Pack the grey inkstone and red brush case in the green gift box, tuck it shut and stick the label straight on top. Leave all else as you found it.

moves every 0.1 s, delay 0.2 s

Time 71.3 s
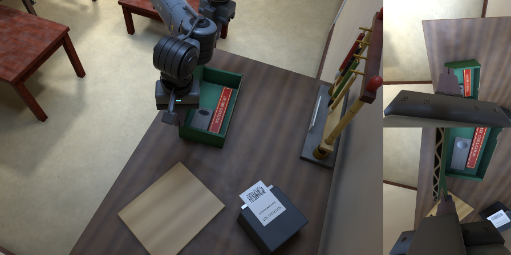C558 R496653348499600500600501509002e476601428 L522653425496600496575500434002e590552424

R510501502501482501500 L507500492500518502500
R510501503501482501500 L507500492500518502500
R511501503501482502500 L506501492500518502500e507489497
R510502504501483502500 L506501492500517503500e507488497
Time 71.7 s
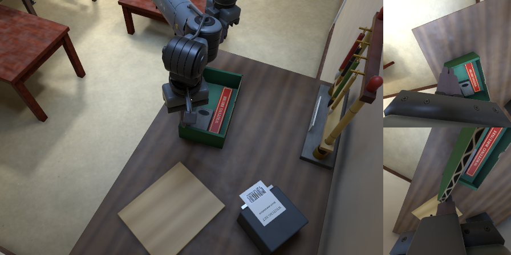C558 R500653349497600501594502535002e476601429 L525653422493600498554502416002e594548423

R510502504502483502500 L506501491500518503500e507491498
R510502504502483502500 L505501491500518503500e508493499
R510502505502482502500 L505501491500517504500e511499501
R509503505503483503500 L505502491499517504500e514504503
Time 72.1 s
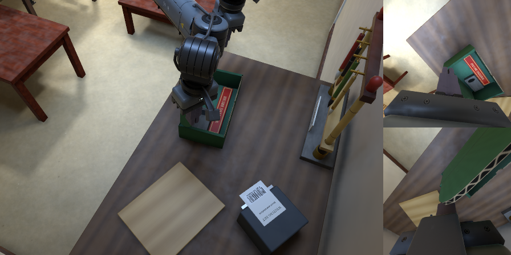C558 R504654350493600502581504559002e476601429 L527654419488599501529504404002e597544422

R509503505503483504500 L505503490499517505500e513504503
R509503505504483504500 L504503490499517505500
R509504506504483504500 L504503490499517505500
R508504506505484504500 L504503490499516506500
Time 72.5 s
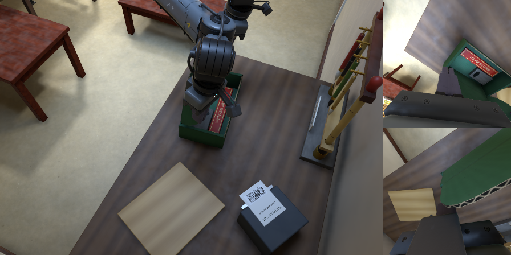C558 R509655353487599505562505578002e476600427 L529655415482598504503505400002e602545423

R508505506505485505500 L504504491499516507500
R508506505506485506500 L503505491499515508500
R509507505507486508500 L504506492499513510500
R509509503507490510500 L506509493500510512500
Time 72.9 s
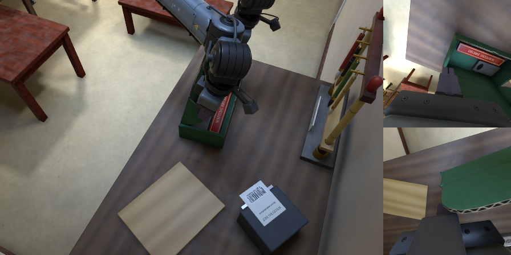C558 R512657355477597508541502591002e478599425 L530657411472596509478502403002e606545424

R509511501507493512500 L506510494502507514500
R509513500506497514500 L507512496504503515500
R508514498505500515500 L508513498505500515500
R506512498504501513500 L507511499504498512500
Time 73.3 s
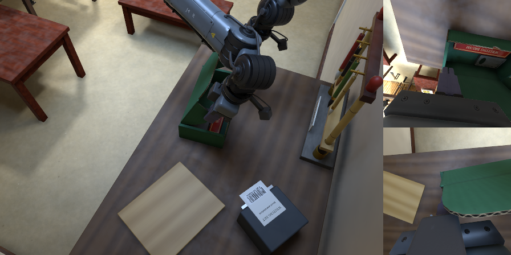C558 R516661355458590514530499595002e487594417 L533661408453587516467499406002e614550428

R504509499502501509500 L505508500503498507520
R502505500501501504500 L501504500501499503500
L501501500500500500500
R500501500
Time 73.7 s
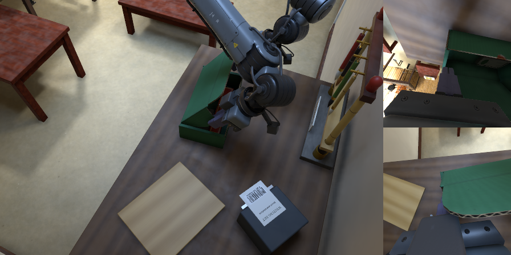C558 R517665355445582518531500595002e499586412 L535665408441579519469500405002e617557431

L500500500
hold
L501499500
L506492498e505490498
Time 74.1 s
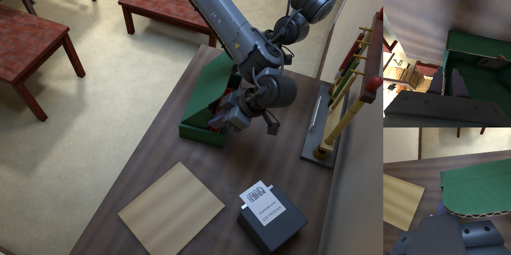C558 R517665355445582518532500595002e499586411 L535665408442579519468500405022e617556431

L513482496
L519471493498500498500
L522461491496499495478
L520456489493498491500
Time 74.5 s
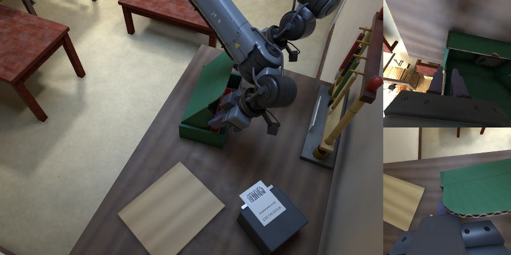C558 R517665355445582518532500595002e499586411 L540657406443580518469499405022e623549431

L516456489491498488500e512454496
Re499501500 L510458489490498486500
L503462489490497486500
L485474491491497487500
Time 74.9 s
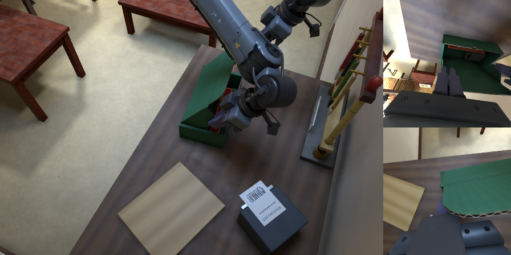C558 R517665355445582518532500595002e499586411 L547638401457590505471491405000e629530429

L470486492492498488500
L469494494494499491500
L479497497496499495500e473496491
L491499499498499498500e486497496
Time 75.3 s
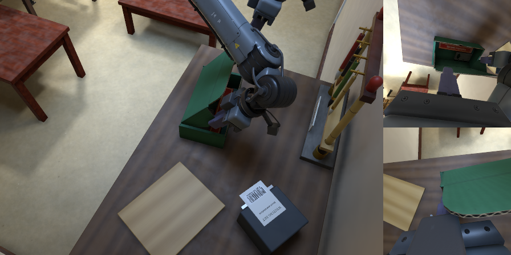C558 R517665355446582518532500595002e499586411 L538630398473596492472485405000e616523424

hold
hold
L500500500
L500501500
L501504500
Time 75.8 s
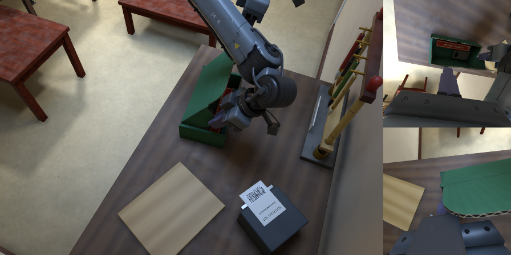C558 R517665355445582518532500595002e499587411 L535630397475596490473483405000e613522423

L501507500
L502510500
L503512499
L504510499
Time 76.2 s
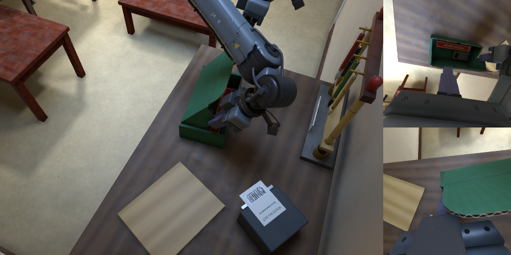C558 R517665355445582518532500595002e499587411 L536633397475596490472483405000e613524423

R500501500500500500520 L504507499
hold
hold
hold
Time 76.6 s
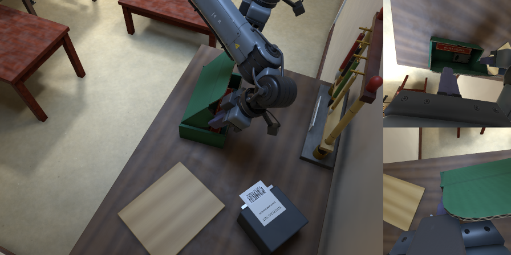C558 R517665355445581518532501595002e499586411 L537636397475596490473483405000e613526423

hold
hold
R501498500
R506490498
R511482494
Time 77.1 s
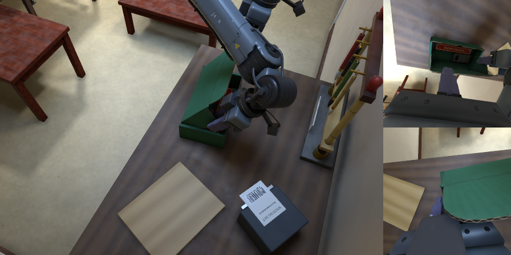C558 R518665355445582518532500595022e499587411 L537636397475596490473483405000e613526423

R508479484 L500501500
R500480474 L500502500
R490482468500499498500 L503504499
R483484469499497496500 L507508498
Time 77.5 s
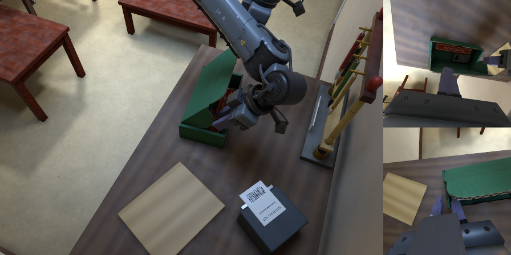C558 R520658350445582518532500595022e502581407 L537636397475596490473483405000e613526423

R480484482499495494500 L511513497
R483481495499493491500 L514515496
R483481506498492489540 L514517496
R482482514497491488540 L514520495
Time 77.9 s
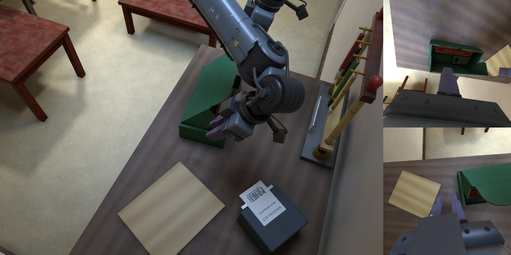C558 R515651339449585515528499596022e496581404 L541638396475596490472483405000e615528423

R482488522497490488540 L515523495e507520505
R484497530496489488540 L514525496e508521506
R489506534496489487540 L513526497e506521506
R493513537496489488540 L511527497e505525507
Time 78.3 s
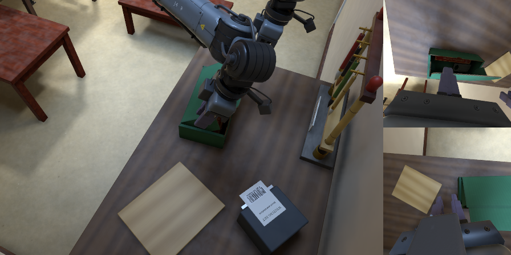C558 R507643346466594503512501599027e471595418 L548648393475596490473483405000e619535426

R495516537494489488540 L510527497e502527507
R496520538494488488532 L509528498
R498522539494488489500 L507528499
R501525540494489490500 L505529499e495524506
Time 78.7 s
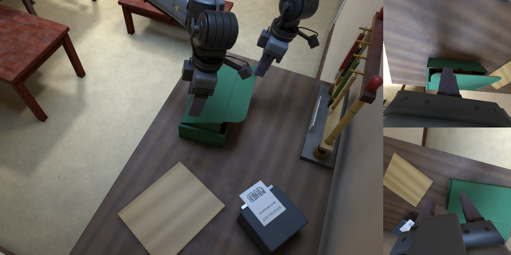C558 R504648362485598491495509600062e462605443 L553659391475596490473483405000e620546428

R501527540494491491500 L504526499e496525508
R501530540495494494500 L502520500
R502530538497496497500 L502513500
R502529535
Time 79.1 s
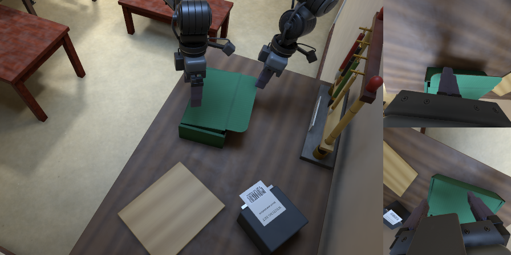C558 R504660379502598481482519597094e465607473 L555671391474596490473483405000e618555431

R502525529
R502517520
R502509511
R501504505
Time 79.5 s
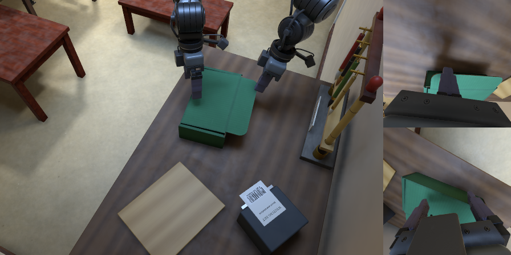C558 R505671393504598479480521596094e466604485 L555673391474596490473483405000e618556431

hold
hold
R506506497504500500500 L499508500
R511510495507500501500 L498516500
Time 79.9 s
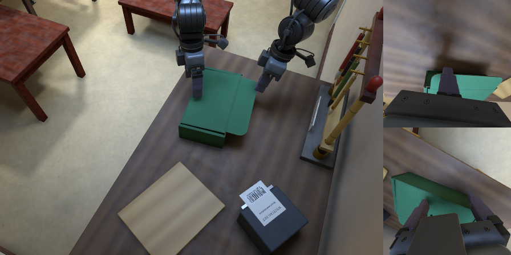C558 R505673395504598479480521596094e466604486 L555673391475596490473483405000e618556431

R509506495506500501500 L498520501
L498522500
L499523501e491521508
R500503501 L503520501499499499500
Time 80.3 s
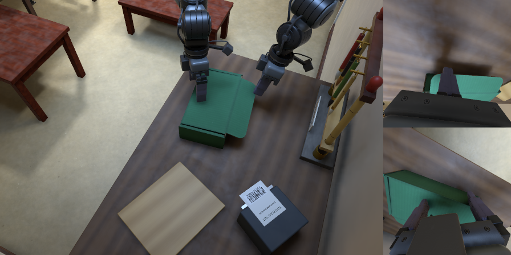C558 R508675393503599486480514597094e469606480 L555679391474596491473483405000e614561432

L504514501
L500506502500500499500
hold
hold
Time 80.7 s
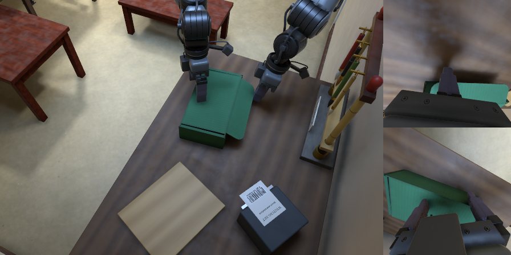C558 R508675393503599486480514597094e469606480 L555685391475596490473483405000e612566435

R500500501496500499500 L496495501
R500498502491500498500 L494490502
R501496503487500497500 L490485503
R501494502484500497500 L487482504
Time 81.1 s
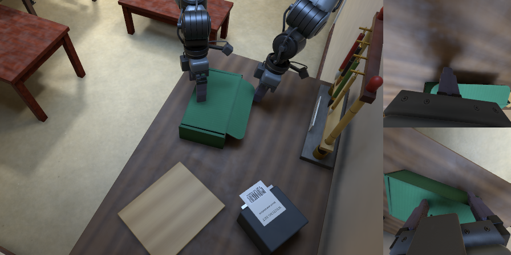C558 R508675394504598482480519596094e468605484 L555684391476596490473483405000e613565434

R501494502484500496500 L482480505
R502494502486500496500 L479480506
R502494502487501496500 L475484507
R503495502489501496500 L474489507
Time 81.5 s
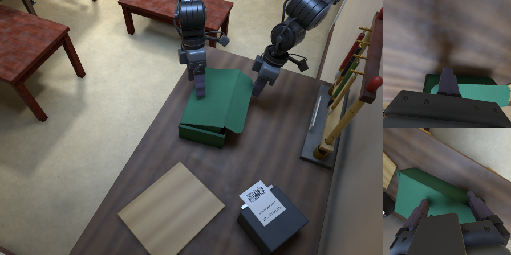C558 R507673395507592461480540590094e466601496 L551677392476597490473483405000e615561433

R503496501493500497500 L476494507
R503497500495500498500 L482498505
L489500503
hold
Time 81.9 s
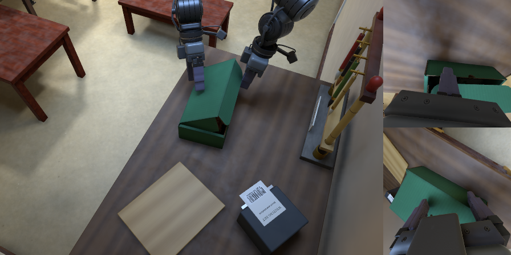C558 R507671395510586449481552583094e464598501 L542673395476596490473483405000e611561432

R502499500
hold
hold
R502502499501500499500
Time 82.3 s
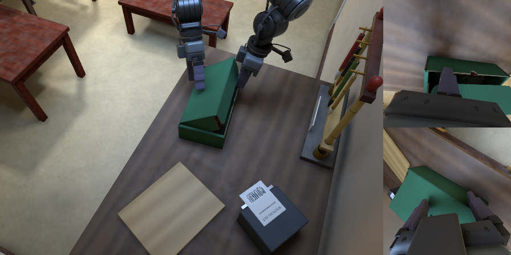C558 R507671395510585448482553583094e464598501 L541673395475596490473483405000e611561432

R502505499503500499500 L499499501
R502508499503501500500
R502512499503501500500
R502516500 L499499501
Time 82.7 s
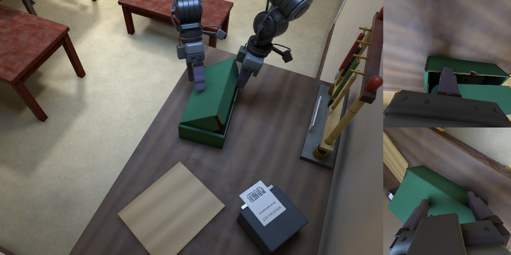C558 R507672395510586449482552584094e465599500 L541673395476596490473483405000e611561432

R502519501 L499498500
R502521501 L505496499
R501518501 L511496497
R501514500504500501500 L514496496
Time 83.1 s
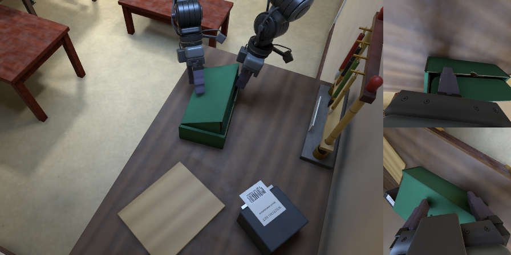C558 R508677395511586450482551584094e466599499 L542673395476596490473483405000e612561432

R501513500506500502500 L515495496
R501508500505500501500 L511496496e506493499
L504499498
hold
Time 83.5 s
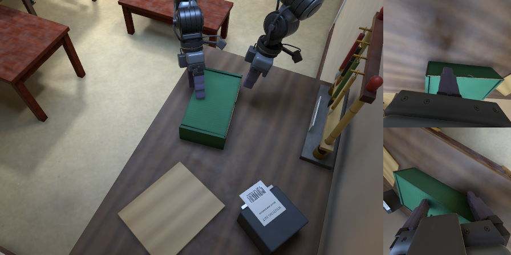C558 R508679395509588453482548586094e467600497 L548671393475596490473483405000e616559432

hold
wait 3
L502499499
hold
hold
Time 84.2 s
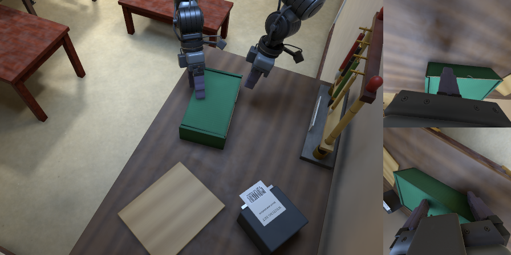C558 R508679395509588453482548586094e467600497 L548671393475596490473483405000e616559432

hold
R499503501 L502496500500500500540
R496496502 L504490499500500500540
R492482503e492497503 L507483498500500500540
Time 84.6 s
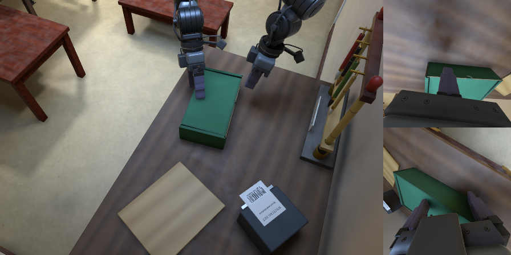C558 R508679395510588453482548586094e467600497 L548671393475596490473483405000e616558432

R490470502e488495507 L507479498500500500540
R493468493499498499500 L506482498500500500540
R501471481496496497460 L504488499500500500540
R510478465492493495460 L502494499500500500540
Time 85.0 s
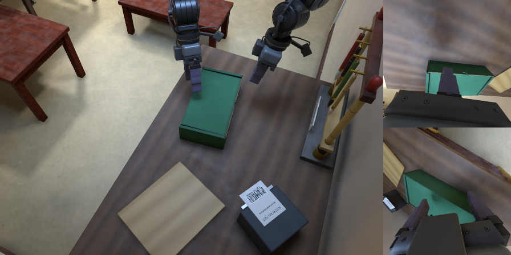C558 R505671395510589455481546587094e464599499 L551663392475596490473483405000e620554431

R518486453489491494460 L501498499500500500540
R522491448488491493500e507513468
R523493448487491493500e504512464
R522495448487491493460
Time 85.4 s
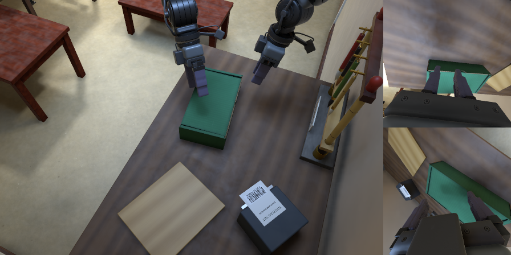C558 R511662376523580444476560576087e466603490 L552661392475596490473483405045e622552431

R521497448486491494471
R522498447486491494500
R522499448486492494500
R521502448486493494500
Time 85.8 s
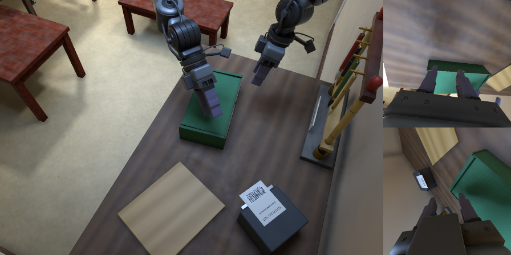C558 R520660353538564434472576558049e468607472 L552661392475596490473483405045e622552431

R521506450487494495500
R520510451490496497500
R519514453494497498500
R515513461
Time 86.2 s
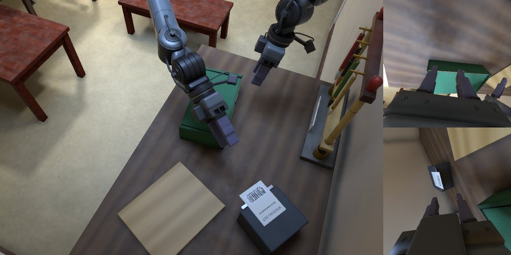C558 R530662330549548427474587541044e473607450 L552661392475596490473483405045e622552431

R511510471
R506507486
R502503496
hold
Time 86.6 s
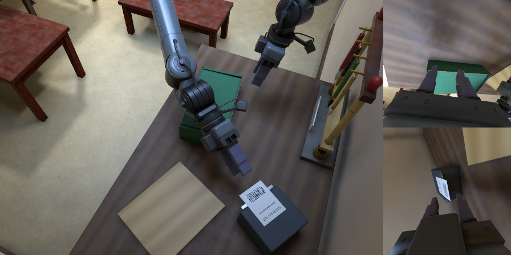C558 R535666317550546427474589538044e478603436 L552661392475596490473483405045e622552431

hold
R502502497
R504504493
R508505488
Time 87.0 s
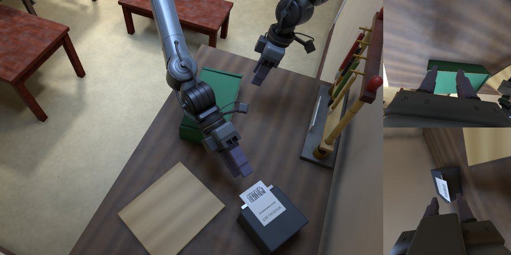C558 R535667317550547427474589539044e479602433 L552661392475596490473483405045e622552431

R511506485
R511505485
R509502487500500500460
R506501491500500501460
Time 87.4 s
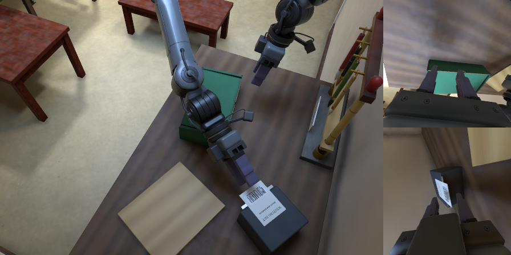C558 R539669311550546427474589538044e484598423 L552661392475596490473483405045e622552431

R504501493500500501460
hold
R501499499
R500500501501500500465
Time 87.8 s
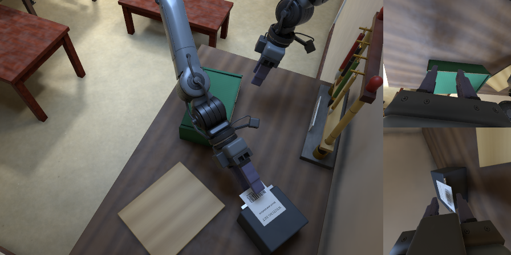C558 R541670308550546427473589538035e486594418 L552661392475596490473483405045e622552431

hold
hold
hold
hold
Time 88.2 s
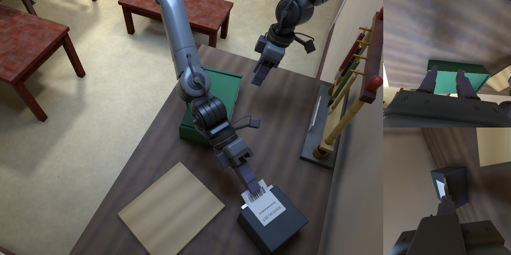C558 R541670308550547427473588539000e486594418 L552661392475596490473483405045e622552431

hold
hold
R500495500
R499489500
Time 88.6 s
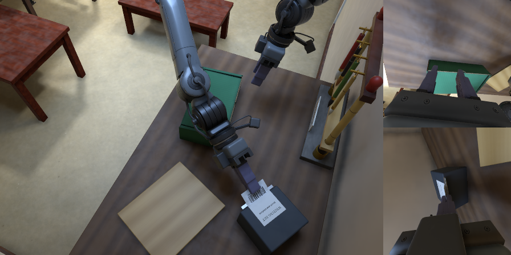C558 R541670308550547427473588539000e486594418 L552661392475596490473483405045e622552431

R498485502
R498481504
R497475506e488512521
R495472510
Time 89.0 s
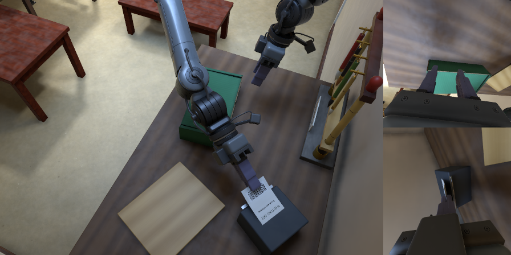C558 R540663309550547427473588539000e484598425 L552661392475596490473483405045e622552431

R491478521501496501500
R488486532502491503500
R485495542503487504500
R483501550503484504500
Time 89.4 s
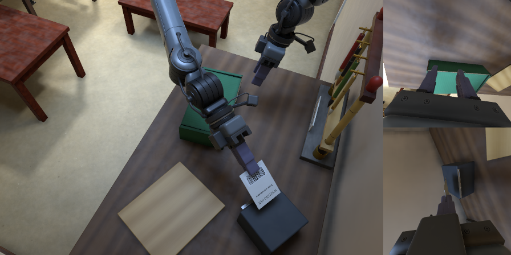C558 R537654318553550431469587539000e476604436 L552661392475596490473483405045e622552431

R483503554503482503500
R483503555502482502500e462500521
R483502554502482501500
R483502555501482500500
